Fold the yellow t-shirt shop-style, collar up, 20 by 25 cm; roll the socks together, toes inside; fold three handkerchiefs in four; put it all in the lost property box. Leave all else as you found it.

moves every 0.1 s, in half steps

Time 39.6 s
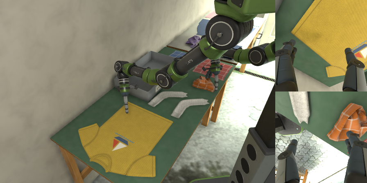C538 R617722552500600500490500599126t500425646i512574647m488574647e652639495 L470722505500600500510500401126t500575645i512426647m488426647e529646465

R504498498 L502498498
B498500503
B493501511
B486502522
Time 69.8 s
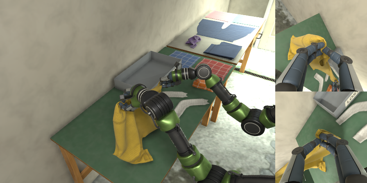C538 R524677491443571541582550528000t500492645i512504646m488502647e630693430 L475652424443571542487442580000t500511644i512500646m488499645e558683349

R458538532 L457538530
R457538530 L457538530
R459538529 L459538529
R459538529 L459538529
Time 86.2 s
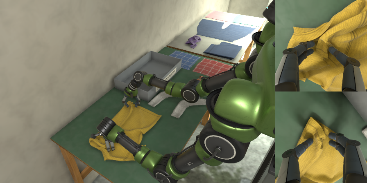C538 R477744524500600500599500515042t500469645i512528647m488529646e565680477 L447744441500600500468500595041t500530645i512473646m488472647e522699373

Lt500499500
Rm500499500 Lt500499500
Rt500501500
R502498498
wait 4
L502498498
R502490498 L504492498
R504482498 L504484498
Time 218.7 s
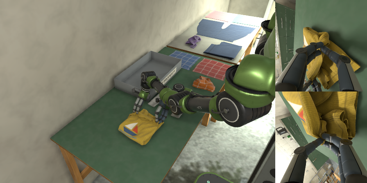C538 R518736479454564439558574535000t500497644i512510645m488510646e627707474 L485736500456567440522573565000t500508645i512498647m488497646e543672445

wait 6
R502500498
R502500500 L506498503
R504502503 L511500509
R507502507 L516500514
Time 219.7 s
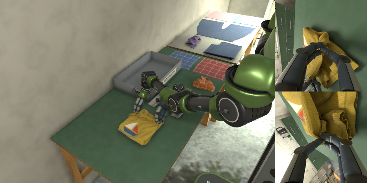C538 R518736479454564439558574535000t500497644i512510645m488510646e627707474 L486736500456567440522573565000t500508645i512498647m488497646e543671445

R507502509 L516502516
R507502509 L516502516
R507502509 L516502516
R507502509 L516502516
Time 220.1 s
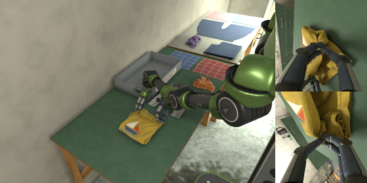C538 R519737481454564439558574535000t500497644i512510645m488510646e627707474 L489737504456567440522573565000t500508645i512498647m488497646e544667448

R507502509 L516502518
R507502509 L516502518
R507502507 L516502516
R505500505
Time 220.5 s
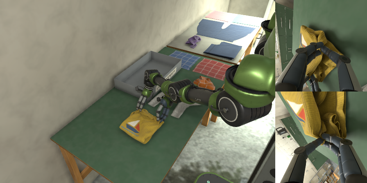C538 R520737482454564439558574535000t500497644i512510645m488510646e628707475 L491738507456567440522573565000t500508645i512498647m488497646e544660453

L508498501
hold
hold
L501498496
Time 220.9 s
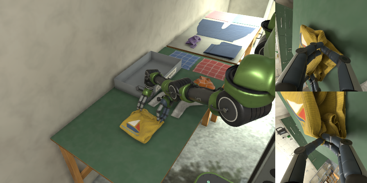C538 R520737483454564439558574535000t500497644i512510645m488510646e628707475 L492738508456567440522573565000t500508645i512498647m488497646e544659454

hold
hold
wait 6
Rt500526482i500481490m500477488 Li500523486m500521488
Rt500516489i500488494m500485492 Lt500481488i500514491m500512492
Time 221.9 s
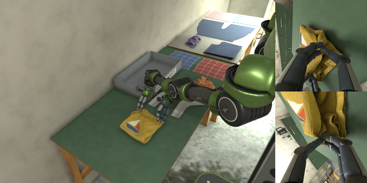C538 R520737483454564439558574535000t500497644i512510645m488510646e628707475 L492738508456567440522573565000t500508645i512498647m488497646e544657454

Rt500495498i500501499m500500498 Lt500500497i500494497m500494498
Rt500481501i500511501m500511500 Lt500514501i500482500m500482501
Rt500478502i500513502m500514501 Lt500518501i500479500m500480501
Rt500480502i500513502m500514502 Lt500517502i500481501m500483501
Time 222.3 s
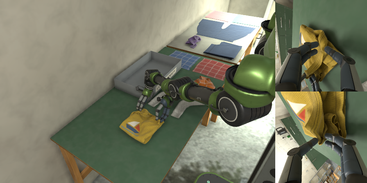C538 R520737483454564439558574535023t500480645i512520646m488520646e628707475 L492738508456567440522573565023t500521645i512482646m488481646e544657454

Rt500492501i500506501m500506501 Lt500507501i500491501m500493501
Ri500502500 Li500498500
hold
Rt500501500 Li500501500m500501500
hold
L501496496
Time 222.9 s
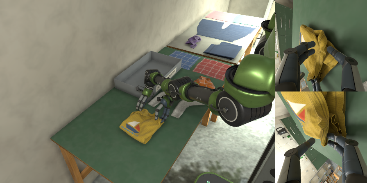C538 R520737483454564439558574535031t500475646i512523647m488523647e628707475 L492738508456567440522573565031t500524646i512477646m488477647e544657454

R502498498
R502498500 L504496498
R502496500
R502496500
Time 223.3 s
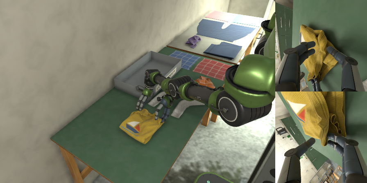C538 R520737483454564439558574535031t500475646i512523647m488523647e628707475 L492738508456567440522573565031t500524646i512477646m488477647e544656455

R502494500 L504496498
R507490505502500498500 L506490503502500498500
R511484511504500498500 L511482509504500498500
R516472518505500495500 L516470518505500495500
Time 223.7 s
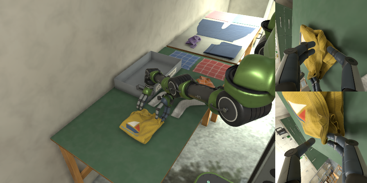C538 R521736484455565439558573535031t500475646i512523647m488523647e628707475 L492737509456568441522572566031t500524646i512477646m488477647e543654456

R521464523505500495500 L521462523507500495500
R523458525507500495500 L521454525507500495500
R523456523507500495500 L519454520507500495500
R520456518513502490500 L509454509513498492500
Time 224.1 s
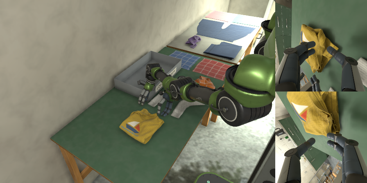C538 R525729489457569442560570538031t500475646i512523647m488523647e629707475 L496730514458571444525568569031t500524646i512477646m488477647e545658455

R516458512516504484500 L500454498521496487500
R513460506519506479500 L492454487524496485500
R510460503519506479500 L488452481526496483500
R510460501521506479500 L483452476526496484500
